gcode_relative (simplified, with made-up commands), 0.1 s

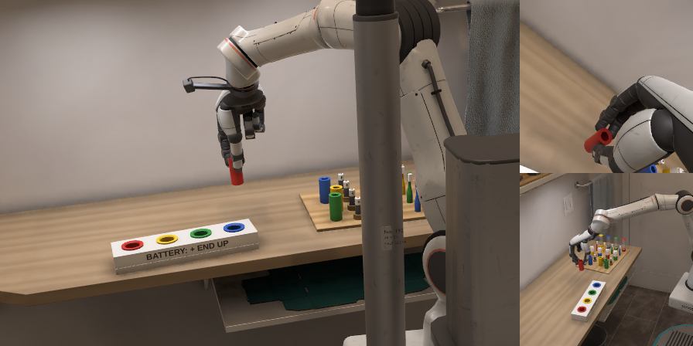R 646 344 158, 0 -1 -100, 99 14 0, 18, tips 21 46 176, 34 87 178, 9 85 177, -15 61 79, -31 60 72. Camera -914 320 639, 95 -2 -31, -4 -100 -8

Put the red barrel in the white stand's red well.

G91 G1 X-13.2 Y19.1 Z2.2 A0.2 B-0.2 C2.0 S4.0
